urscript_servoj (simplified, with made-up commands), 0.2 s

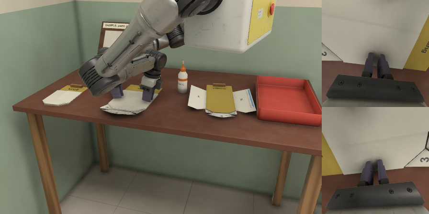R joints 53 11 -79 72 62 -90 -135, 489 -16 18, -19 -5 -98, -26 97 0, 14. L joints 47 9 -93 99 36 -92 106, 359 -58 19, 20 5 -98, 23 -97 0, 14. Torso joints 414. Base. Camera -292 878 516, 48 -77 -43, -85 -53 0
right: servoj([0.9173, 0.1868, -1.3711, 1.2643, 1.0814, -1.5737, -2.3608])
right: rq_move(216)
left: servoj([0.8277, 0.1497, -1.6192, 1.7365, 0.6246, -1.6023, 1.8500])
left: rq_move(216)
set_torso([0.414])
set_base([0.000, 0.000, 0.0000])

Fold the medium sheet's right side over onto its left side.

right: servoj([0.9118, 0.1858, -1.3749, 1.2603, 1.0808, -1.5734, -2.3592])
right: rq_move(219)
left: servoj([0.8564, 0.1724, -1.6370, 1.7931, 0.6556, -1.6118, 1.8404])
left: rq_move(148)
set_torso([0.413])
